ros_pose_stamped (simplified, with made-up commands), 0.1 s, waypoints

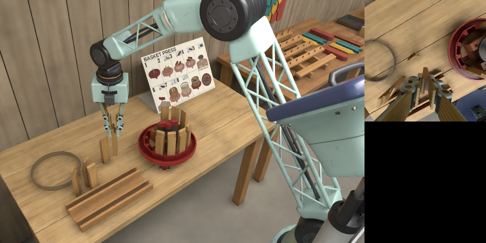R 791 220 232, 1 1 -100, -61 -79 -2, 15. Base. Camera -66 687 1096, 55 -53 -64, -66 -75 6
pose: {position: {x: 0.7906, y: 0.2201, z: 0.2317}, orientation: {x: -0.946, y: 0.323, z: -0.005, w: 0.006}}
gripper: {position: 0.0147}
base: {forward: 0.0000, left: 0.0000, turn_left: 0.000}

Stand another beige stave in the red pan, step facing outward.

pose: {position: {x: 0.7672, y: 0.1468, z: 0.2843}, orientation: {x: -0.939, y: 0.343, z: 0.000, w: 0.001}}
gripper: {position: 0.0000}
